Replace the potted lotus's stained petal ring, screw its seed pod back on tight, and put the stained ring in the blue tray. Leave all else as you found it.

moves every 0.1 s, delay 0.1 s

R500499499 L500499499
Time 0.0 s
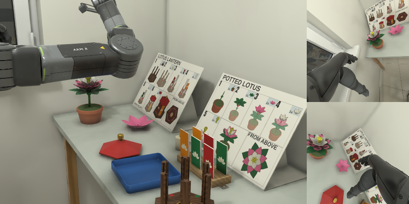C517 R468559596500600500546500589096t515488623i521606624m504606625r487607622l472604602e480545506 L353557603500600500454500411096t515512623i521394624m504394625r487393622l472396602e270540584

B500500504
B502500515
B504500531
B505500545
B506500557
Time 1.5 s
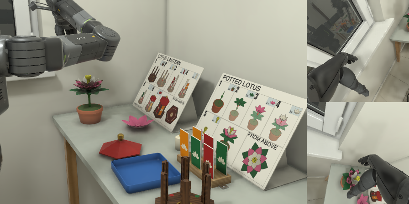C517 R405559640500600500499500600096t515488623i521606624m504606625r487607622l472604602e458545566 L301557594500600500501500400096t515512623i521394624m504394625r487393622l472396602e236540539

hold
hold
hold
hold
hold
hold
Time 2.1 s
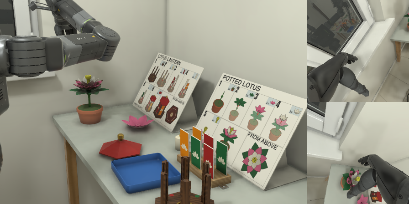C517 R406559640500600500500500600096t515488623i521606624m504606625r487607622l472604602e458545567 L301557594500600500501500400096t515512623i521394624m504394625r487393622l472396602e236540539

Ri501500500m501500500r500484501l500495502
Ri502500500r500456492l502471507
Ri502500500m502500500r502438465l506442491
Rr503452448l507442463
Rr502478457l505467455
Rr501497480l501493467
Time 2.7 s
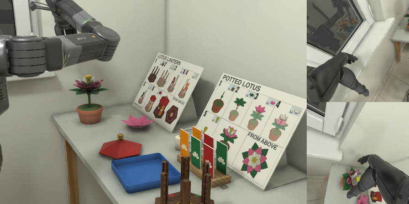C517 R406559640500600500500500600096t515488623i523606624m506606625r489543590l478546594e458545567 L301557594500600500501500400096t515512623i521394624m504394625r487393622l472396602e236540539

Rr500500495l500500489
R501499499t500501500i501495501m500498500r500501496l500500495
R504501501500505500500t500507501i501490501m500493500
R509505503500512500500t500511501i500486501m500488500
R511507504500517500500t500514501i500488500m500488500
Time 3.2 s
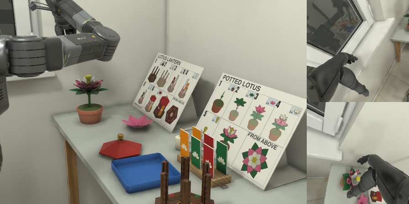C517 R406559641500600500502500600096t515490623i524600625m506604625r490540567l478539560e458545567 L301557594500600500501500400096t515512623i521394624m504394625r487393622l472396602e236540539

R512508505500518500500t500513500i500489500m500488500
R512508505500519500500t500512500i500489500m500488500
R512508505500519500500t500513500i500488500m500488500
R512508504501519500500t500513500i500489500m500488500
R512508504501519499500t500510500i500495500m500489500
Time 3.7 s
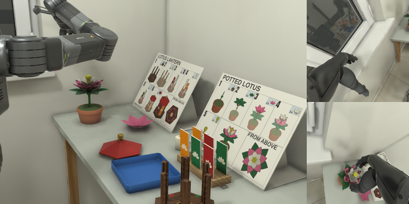C517 R412564644500600500533501594057t515510624i524581626m506584625r490540566l478539560e456545568 L301557594500600500501500400096t515512623i521394624m504394625r487393622l472396602e236540539

R512509504500519499500t500503500i500496500m500495500
R512509505500519500500t500502500m500497500e493495504
R512510505500519500500t500503499i500496499m500498499e494491503
R512509505500519500500t500499500i500499500m500499500e493489503
R512509504500519500500t500502500i500499500m500498500e490492505
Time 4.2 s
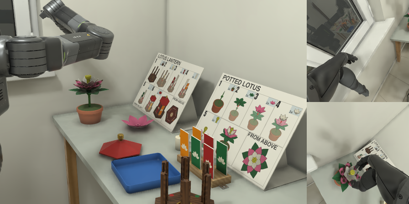C517 R418569647500600500563500578039t515520624i524573625m506574625r490540566l478539560e453544570 L301557594500600500501500400096t515512623i521394624m504394625r487393622l472396602e236541539

R511509504500519500500t500500501i500502500m500500501e489494505
R511511504500519500500t500501500i500501500e488496505
R511510504500519500500m500501500e487496505
R510511504500519500500e485498505
R510511503500518499500e484496506
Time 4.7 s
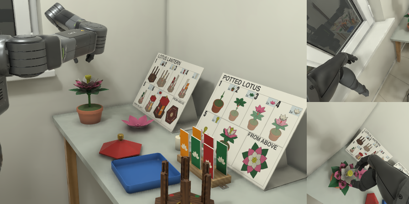C517 R424575649500600500585501552038t515520624i524573625m506573626r490540566l478539560e447541572 L301557594500600500501500400096t515512623i521394624m504394625r487393622l472396602e236540539

R508512503501518499500e483498506
R507513502501518500500
R504514501500514500500
R502514499
R501510499500502500500
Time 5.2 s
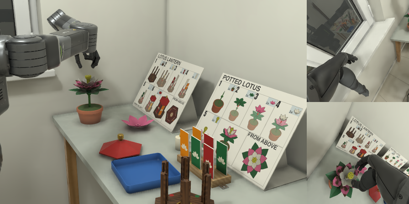C517 R427582651500600500597500524038t515520624i524573625m506574625r490540566l478539560e439541575 L301557594500600500501500400096t515512623i521394624m504394625r487393622l472396602e236540539

hold
hold
hold
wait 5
R501498498
hold
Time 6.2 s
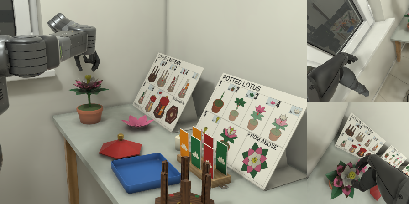C517 R427585651500600500598500522038t515520624i524573625m506574625r490540566l478539560e439542575 L301557594500600500501500400096t515512623i521394624m504394625r487393622l472396602e236540538

R501498498
hold
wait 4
R501504499
R502510500
R502514500
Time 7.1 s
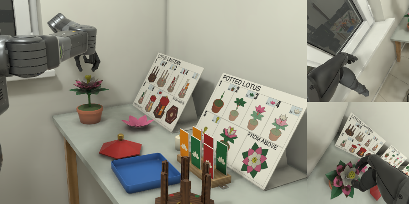C517 R427585651500600500598500522038t515520624i524573625m506574625r490540566l478539560e439543575 L301557594500600500501500400096t515512623i521394624m504394625r487393622l472396602e236540539

R501515500t500503500i500497500m500497500
R500514499t500508500i500492500m500491500
R501511499t500502500i500499500m500499500
Rt500508499i499496500m500497499r500500499l501500499
R501502499t500502500i500496500m500496500r500500499l501500500
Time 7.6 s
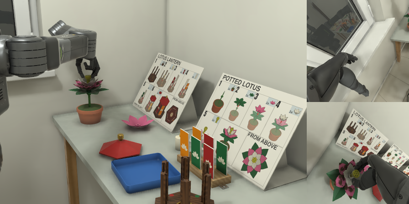C517 R428592651500600500598500522029t515525624i524569625m506569625r490540566l478539560e439546575 L301557594500600500501500400096t515512623i521394624m504394625r487393622l472396602e236540539

Rt500503500m500495500r501500500
Rt500497500i500498500m500496500r500500501
Rt500504499i500497499m500499499r499500500
Rt501512497i499494498m500496498r499500497l500500498
Rt502519495i499490497m500492497r500500497
Rm500492497r500500497l501500497
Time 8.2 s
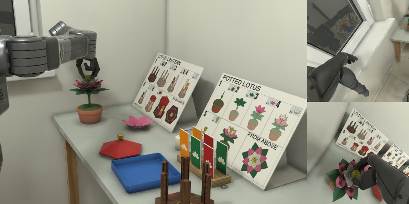C517 R428593651500600500598500522021t515529624i524565625m506565625r490540565l479539559e439546575 L301557594500600500501500400096t515512623i521394624m504394625r487393622l472396602e236540539

R501498499500499500500t502517495i498489497m500491497r500500497l501501497
R501498499500493500500t501517495
R501498499500484500500r500500497l500500498
R501499498500467500500r500501497l500500498
R501499498500451501500
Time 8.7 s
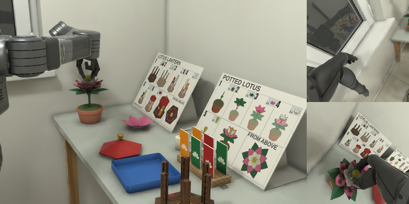C517 R428593651500600500593500537020t515529624i523565625m506564625r490540560l479539555e442547574 L301557594500600500501500400096t515512623i521394624m504394625r487393622l472396602e236540539

R502499498500443501500i499490497r500501497l500501498
R502500498500441501500
R501500498500442500500
R501499498500444500500r500501499l500501499
R501499499501457501500e518499486
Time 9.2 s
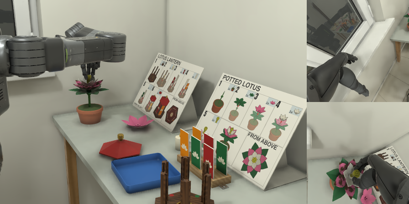C517 R428593651501600499520501598020t515530624i524565625m506564625r490541557l478540552e465547562 L301557594500600500501500400096t515512623i521394624m504394625r487393622l472396602e236540538

R502499499501474501500t501514496i499492498m500493498
R501499499500493501500t500505499i499497499m500497499
R501499498500509501500t500499500i500501500m500501500r500499500l500499501
R500499498500529500500t500499500i500501500
R500499498499546500500t500498500i500501500m500501500
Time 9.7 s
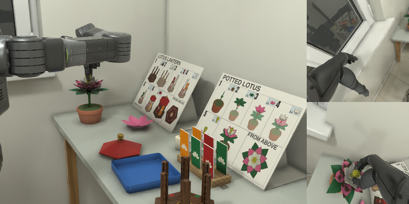C517 R428593651500600500498500600023t515529624i524567626m506566625r490541557l478541552e470547558 L301557594500600500501500400096t515512623i521394624m504394625r487393622l472396602e236540539

R499499499500555500500t500498500i500501500m500501500
R499499500500557499500
R499499500500557499500m500501499
R499498500500555499500t500501501i499496500m500497500r500499509l501499507
R499498499500542499500t500504500i499494500m500495500
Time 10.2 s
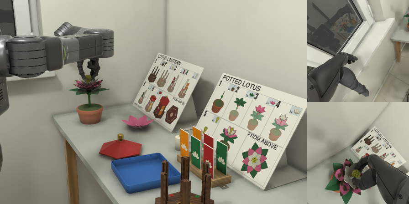C517 R428593651499600500581500559026t515527624i524568626m506567625r490541557l478540553e455545568 L301557594500600500501500400096t515512623i521394624m504394625r487393622l472396602e236540539

R499498499500527499500t500505500
R500498498500508500500t500506499i499496499m500498499r500501502e489504504
R500499498500491500500t502513496i499493497m500495497r500501498l500500498
R501499498499470500500t503518494i498490496m499492496r500500497l501500497
R502499498499454500500t502516495r500500497
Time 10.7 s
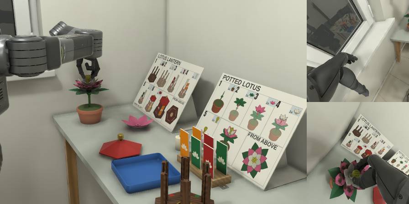C517 R428593651500600500591500541020t515530624i524565626m506565625r490541565l479539558e445546573 L301557594500600500501500400096t515512623i521394624m504394625r487393622l472396602e236540538

R502499498500446501500t501517495m500492497r500500497l501501497
R502499498500444501500t501517494i499489497r500500497
R502499498500444501500r500500497l500500498
R501499499500445500500t500517494r500500497l500500498
R501499499501458500500e516497488
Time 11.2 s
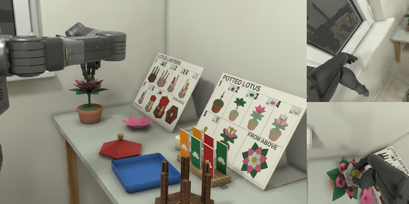C517 R428593651500600499520501598020t516530624i524565625m506564625r490540560l479540554e466546562 L301557594500600500501500400096t515512623i521394624m504394625r487393622l472396602e236540538

R501499499501473501500t500513496i498491497m499494497l500500498
R501498499501492501500t500505499i499497499m500498499r500500501l500500501
R501498499500509501500t501500500i500501500m500501500
R500498498499529500500t500499500i500501500
R499499498499546500500t500498500i500502500m500501500
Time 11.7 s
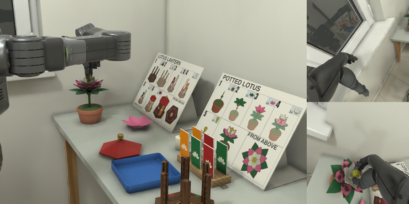C517 R428593651500600500499500600022t516529624i524567626m506566625r491540560l479540554e470545558 L301557594500600500501500400096t515512623i521394624m504394625r487393622l472396602e236540538

R499499499500554500500i500501500m500501500
R499498500501557499500
R499498500500557499500m500501500
R498499500500555499500t499501500i499497500m500498500r499500506l500499505
R499499499500543499500t499504500i499494500m500495500
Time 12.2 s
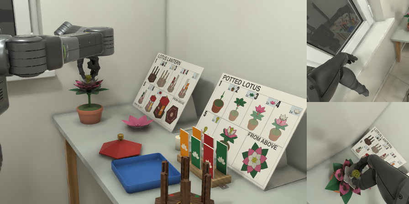C517 R428593651499600500581500559026t516527624i524568626m506567625r491540560l479540554e455543568 L301557594500600500501500400096t515512623i521394624m504394625r487393622l472396602e236540539

R500499499500527499500t500499500r500500505
R501499498499508500500t500503499i500498499m500499499
R500499498499490500500t502512497i499496498m500496498r500501498l501500498
R501499498500470500500t502519494i499492497m499493496r500500497e531503488
R502499498500454500500t502518494i499491497m499492496r500500497l501501497
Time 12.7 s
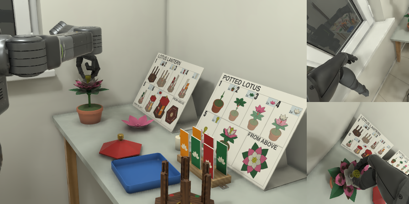C517 R428593651500600500591500541021t515529624i524566625m506566625r490540565l479539558e444543573 L301557594500600500501500400096t515512623i521394624m504394625r487393622l472396602e236540538

R502499498500446501500t501518495i499489497m500491497r500500497l501501497
R502499498500443501500t501517495r500500497
R502500499500443501500r500500497l500500498
R502500499500445500500t500517495r500500497l500500498
R501499499501458500500e517498487
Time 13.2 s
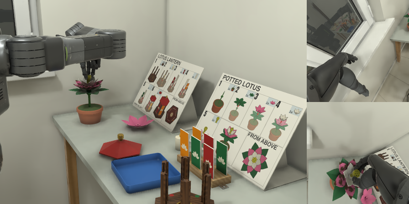C517 R428593651500600499520501598020t516530624i525565625m506565625r490540560l479540554e466544562 L301557594500600500501500400096t515512623i521394624m504394625r487393622l472396602e236540538

R501499499501473501500t500514496i498492498m500493498l500500498
R501499499501492501500t500505498i499497499m500497499r500500501l500500501
R501499499500509501500t500499500i500501500m500501500
R500499499499528500500t500499500i500501500
R500499499500544500500t500499500i500502500m500502500
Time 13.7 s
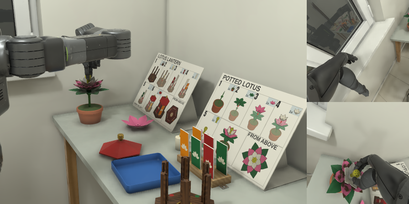C517 R428593651500600500498500600022t516529624i525567625m506566625r490540560l479540554e470544558 L301557594500600500501500400096t515512623i521394624m504394625r487393622l472396602e236541539

R499499499500553500500t501499500
R499498499500556499500
R498497500500556499500
R498498500500555499500t499500500i499498500m500498500r500500506l500499506
R499499500500544499500t499499500i499495500m500495500
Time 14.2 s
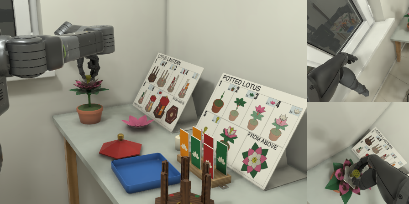C517 R428593651499600500579501561026t516527624i525568625m506568625r490540560l479540554e455542568 L301557594500600500501500400096t515512623i521394624m504394625r487393622l472396602e236541539

R499499499500529499500i499495500
R500499498500510499500t500504499i500498499m500498499l500500501
R500499498500492500500t501512497i499496498m499496497r500501498l501500498
R501499498500472500500t502519495i499492497m499492496r500500497
R502499498500455500500t501517495l501501497
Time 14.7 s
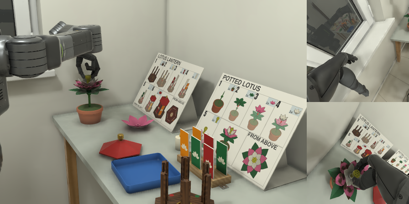C517 R428593651500600500592500540021t516529623i524566625m506565625r490541565l479539559e444542573 L301557594500600500501500400096t515512623i521394624m504394625r487393622l472396602e236541539

R502499498500446500500i499491497m500492497r500500497l501500497e549504475
R502499498499443501500t500516495i498490497m500491497
R502499498499445501500r500500497l500500498
R502499499500446501500r499500497l500500498
R502499499501456500500e519498485
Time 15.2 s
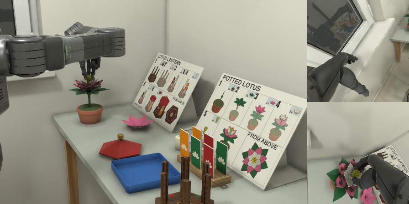C517 R428593651500600499522501597020t516530623i524565625m506565625r491540561l479539555e465543562 L301557594500600500501500400096t515512623i521394624m504394625r487393622l472396602e236540538

R502499499501470501500t499516495m500492497r500501497l500501498
R502499499501485501500
R502499499501494501500
Rr499501499l500501498
R502499499500500500500
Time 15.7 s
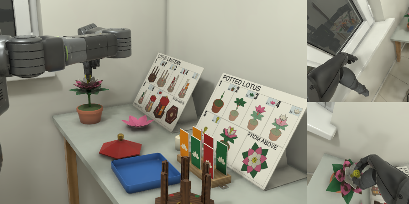C517 R428593651500600501485499599020t516530623i523565625m506565625r490541557l479540553e470543558 L301557594500600500501500400096t515512623i521394624m504394625r487393622l472396602e236541539

hold
R501499499500502500500t499511497i499494498m500495498
R501498499500508500500t500502500i500498500m500499500l500500501
R501498499499518500500t500499500i500501500m500501500
R501499499499535500500t500499500i500501500m500501500
R500499499500548500500r501500500
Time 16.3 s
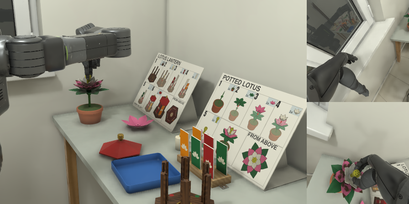C517 R428593651500600500496500600022t516529624i524567625m506566625r490542557l478541552e470542558 L301557594500600500501500400096t515512623i521394624m504394625r487393622l472396602e236540539

R498499499500555499500
R498498500500555499500
R498498500500555499500
R499498500500551499500t500498500i500501500m501497500r499498509l501498508
R499499499500538499500t500504500i500499500m501499500l501498507
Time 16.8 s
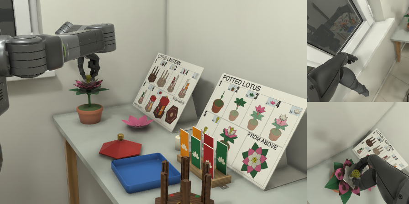C517 R428593651499600500577501564024t515527624i524567625m506566625r491542557l478541552e454540569 L301557594500600500501500400096t515512623i521394624m504394625r487393622l472396602e236540539

R499499499500521499500t501512497i499495499m500496498r500500505l501499504
R500499498500502500500t501517495i499492498m499493497r500501498l500500498
R501499498500485500500t502512497i499495499m499494498r500500497l501500497
R502499499500466500500i499494499m500493498r500500497
R502499499499452500500r500500497l501501498
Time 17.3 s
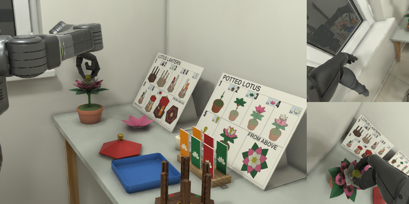C517 R427593651500600500591500541020t515530623i523566625m506565625r490540562l479539556e446541572 L301557594500600500501500400096t515512623i521394624m504394625r487393622l472396602e236540539

R502499498500445501500t500511497l500500498
R502500498500444501500t500514496i500493498m500493497r500500497l500500498
R501500499500444501500t500516495i499492498m500492497l500500498
R501500499500449500500t500517495r500501497l500501498
R501499499501463500500e513500490
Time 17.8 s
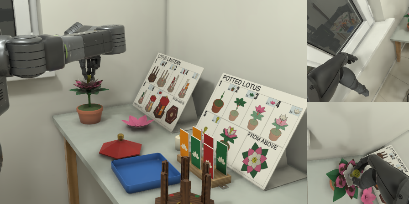C517 R428593651500600499523501597020t516530624i524566625m506564625r490540559l479540553e467541561 L301557594500600500501500400096t515512623i521394624m504394625r487393622l472396602e236541539

R501499499501479501500t500511497i499494498m500495498r500500499
R501499499500498501500t500502500i500498500m500499500r500499501l500499501
R500499499500515501500t500499500i500501500m500501500
R500499499500533500500t500498500i500501500m500501500
R499499499500545500500i500501500
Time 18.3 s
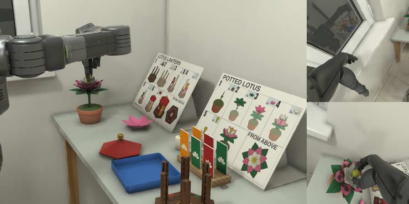C517 R428592651500600500497500600022t516529624i524567625m506566625r490540558l478540553e470541558 L301557594500600500501500400096t515512623i521394624m504394625r487393622l472396602e236540539

R498499499500552500500
R498498500500555499500
R499498500500556499500
R499498500500552499500t499499500i500497500m500497500r500500508l501500507
R499499499500539499500i500495500m500496500
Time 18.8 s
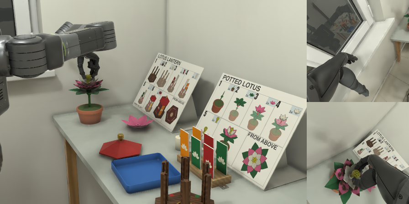C517 R428592651499600500576500565025t516527624i524568625m506566625r490540558l478539553e454539569 L301557594500600500501500400096t515512623i521394624m504394625r487393622l472396602e236540539

R499499498500524500500i500497500m500499500
R500499498499504500500t501508499i500498499m500497499r500501501l500500501
R500499498499487500500t501515496i499495498m500494497r500500497l500500497
R501499498500467500500t502519494i499492497m500491496
R502500498500453500500i499491497r500500497
